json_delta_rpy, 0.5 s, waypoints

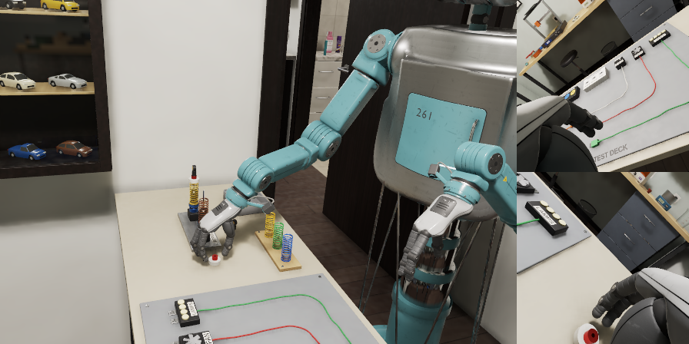R 588 -270 30, 0 0 -100, 96 -28 0, 38, tips 15 20 124, 24 73 125, 6 74 126. L 402 162 173, 0 0 -100, -100 0 0, 96, tips 15 12 123, 21 -106 124, 4 -106 125. Base. Camera 1147 507 645, -61 -69 -38, -76 64 6

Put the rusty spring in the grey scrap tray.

{"right": {"position": {"x": -14.9, "y": -44.4, "z": 93.8}, "rotation": {"roll": 0.2, "pitch": 0.2, "yaw": -0.3}, "grip": 0.40, "thumb": {"thumb_x": 0.1, "thumb_y": -0.4, "thumb_z": 0.0}, "index": {"index_x": 0.0, "index_y": -0.2, "index_z": 0.0}, "middle": {"middle_x": 0.0, "middle_y": 0.3, "middle_z": 0.0}}, "left": {"position": {"x": -0.1, "y": 0.0, "z": 0.1}}, "base": {"forward": -0.1, "left": -0.2, "turn_left": 0.0}}
